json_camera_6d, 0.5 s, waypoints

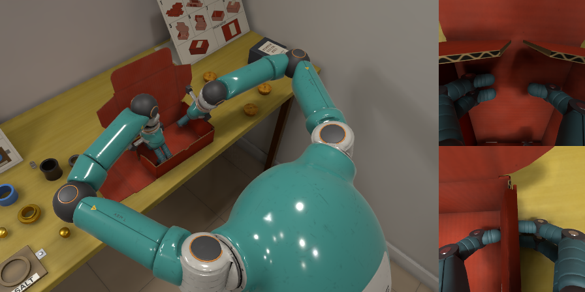R -107 -90 1188, -40 28 88, 73 -49 48, 19, tips 0 -22 129, 12 13 130, -12 14 129. L -204 29 1097, -1 57 82, -67 -61 42, 42, tips 0 30 129, 12 -30 130, -12 -29 131. Base. Camera 883, 5 -63 -78
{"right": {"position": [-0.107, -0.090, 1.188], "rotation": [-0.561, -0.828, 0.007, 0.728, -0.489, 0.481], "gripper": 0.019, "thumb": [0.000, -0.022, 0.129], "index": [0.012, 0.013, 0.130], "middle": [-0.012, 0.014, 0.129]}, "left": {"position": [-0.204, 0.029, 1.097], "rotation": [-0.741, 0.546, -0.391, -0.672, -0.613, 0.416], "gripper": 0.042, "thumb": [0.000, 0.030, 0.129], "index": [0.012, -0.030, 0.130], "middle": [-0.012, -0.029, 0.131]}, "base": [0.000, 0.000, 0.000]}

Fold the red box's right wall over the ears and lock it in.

{"right": {"position": [-0.106, -0.092, 1.187], "rotation": [-0.564, -0.826, 0.005, 0.721, -0.489, 0.491], "gripper": 0.001, "thumb": [0.000, -0.002, 0.118], "index": [0.012, -0.004, 0.122], "middle": [-0.012, -0.004, 0.122]}, "left": {"position": [-0.205, 0.040, 1.110], "rotation": [-0.740, 0.548, -0.389, -0.672, -0.617, 0.410], "gripper": 0.048, "thumb": [0.000, 0.030, 0.130], "index": [0.012, -0.037, 0.137], "middle": [-0.012, -0.029, 0.131]}, "base": [0.000, 0.000, 0.000]}
